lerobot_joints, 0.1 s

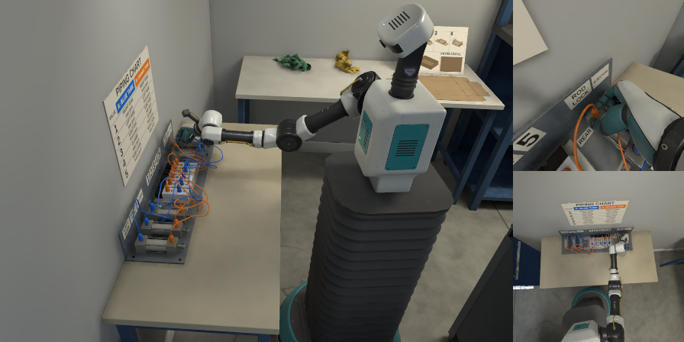R joints 44 13 48 -15 -46 89, 703 -422 929, 60 22 -77, 28 -96 -5, 11, tips 15 29 124, 15 65 125, 6 44 77, -10 40 66, -21 40 59. Torso joints 399. Base. Camera 467 962 1864, -6 -79 -61, -100 6 2
{"j1.pos": 43.6, "j2.pos": 13.3, "j3.pos": 47.5, "j4.pos": -14.5, "j5.pos": -46.4, "j6.pos": 88.9, "grip.pos": 11, "thumb_x.pos": 15.0, "thumb_y.pos": 28.9, "thumb_z.pos": 124.5, "index_x.pos": 15.2, "index_y.pos": 65.2, "index_z.pos": 125.3, "middle_x.pos": 6.2, "middle_y.pos": 43.8, "middle_z.pos": 77.2, "ring_x.pos": -9.7, "ring_y.pos": 40.4, "ring_z.pos": 66.3, "little_x.pos": -21.0, "little_y.pos": 39.6, "little_z.pos": 58.9, "t1.pos": 399.2, "forward.pos": 0.0, "left.pos": 0.0, "turn_left.pos": 0.0}

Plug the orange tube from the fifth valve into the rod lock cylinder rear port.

{"j1.pos": 42.6, "j2.pos": 13.9, "j3.pos": 52.5, "j4.pos": -12.9, "j5.pos": -50.2, "j6.pos": 87.3, "grip.pos": 11, "thumb_x.pos": 14.9, "thumb_y.pos": 28.6, "thumb_z.pos": 124.3, "index_x.pos": 14.6, "index_y.pos": 65.3, "index_z.pos": 125.4, "middle_x.pos": 5.8, "middle_y.pos": 44.2, "middle_z.pos": 76.8, "ring_x.pos": -9.8, "ring_y.pos": 40.5, "ring_z.pos": 65.8, "little_x.pos": -21.5, "little_y.pos": 39.6, "little_z.pos": 58.5, "t1.pos": 399.2, "forward.pos": -0.1, "left.pos": -0.1, "turn_left.pos": 0.0}
